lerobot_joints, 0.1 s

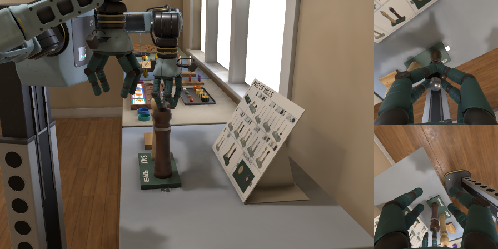R joints 117 95 -90 130 -74 112 51, 314 -361 342, 0 0 -100, -98 21 0, 48, tips 18 -32 131, 19 32 131, -19 32 131, -19 -32 131. L joints 94 -5 -89 81 -87 92 -19, 395 -116 247, 0 1 -100, -25 -97 -1, 0, tips 19 6 126, 19 -4 125, -19 -17 130, -19 16 130. Torso joints 753. Base. Camera 572 -1211 542, -10 95 -31, 99 11 1
{"right_j1.pos": 116.6, "right_j2.pos": 94.8, "right_j3.pos": -89.6, "right_j4.pos": 130.1, "right_j5.pos": -73.6, "right_j6.pos": 111.6, "right_j7.pos": 50.8, "right_grip.pos": 43, "right_thumb_x.pos": 18.3, "right_thumb_y.pos": -31.8, "right_thumb_z.pos": 131.0, "right_index_x.pos": 18.6, "right_index_y.pos": 32.5, "right_index_z.pos": 131.4, "right_middle_x.pos": -18.6, "right_middle_y.pos": 32.3, "right_middle_z.pos": 131.4, "right_ring_x.pos": -18.6, "right_ring_y.pos": -32.3, "right_ring_z.pos": 131.3, "left_j1.pos": 93.6, "left_j2.pos": -4.8, "left_j3.pos": -88.7, "left_j4.pos": 80.7, "left_j5.pos": -87.0, "left_j6.pos": 91.8, "left_j7.pos": -19.1, "left_grip.pos": 0, "left_thumb_x.pos": 18.6, "left_thumb_y.pos": 6.4, "left_thumb_z.pos": 126.2, "left_index_x.pos": 18.6, "left_index_y.pos": -4.3, "left_index_z.pos": 124.8, "left_middle_x.pos": -18.6, "left_middle_y.pos": -17.0, "left_middle_z.pos": 130.3, "left_ring_x.pos": -18.6, "left_ring_y.pos": 15.9, "left_ring_z.pos": 130.3, "t1.pos": 752.8, "forward.pos": 0.0, "left.pos": 0.0, "turn_left.pos": 0.0}

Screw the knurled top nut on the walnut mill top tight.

{"right_j1.pos": 116.6, "right_j2.pos": 94.8, "right_j3.pos": -89.6, "right_j4.pos": 130.1, "right_j5.pos": -73.6, "right_j6.pos": 111.6, "right_j7.pos": 50.8, "right_grip.pos": 43, "right_thumb_x.pos": 18.2, "right_thumb_y.pos": -31.8, "right_thumb_z.pos": 131.1, "right_index_x.pos": 18.6, "right_index_y.pos": 32.4, "right_index_z.pos": 131.4, "right_middle_x.pos": -18.6, "right_middle_y.pos": 32.2, "right_middle_z.pos": 131.5, "right_ring_x.pos": -18.6, "right_ring_y.pos": -32.2, "right_ring_z.pos": 131.3, "left_j1.pos": 93.6, "left_j2.pos": -4.8, "left_j3.pos": -88.7, "left_j4.pos": 80.7, "left_j5.pos": -86.9, "left_j6.pos": 91.9, "left_j7.pos": -19.1, "left_grip.pos": 4, "left_thumb_x.pos": 18.6, "left_thumb_y.pos": 13.0, "left_thumb_z.pos": 129.2, "left_index_x.pos": 18.6, "left_index_y.pos": -12.8, "left_index_z.pos": 128.3, "left_middle_x.pos": -18.6, "left_middle_y.pos": -10.0, "left_middle_z.pos": 127.8, "left_ring_x.pos": -18.6, "left_ring_y.pos": 8.9, "left_ring_z.pos": 127.8, "t1.pos": 752.9, "forward.pos": 0.0, "left.pos": -0.1, "turn_left.pos": 0.0}
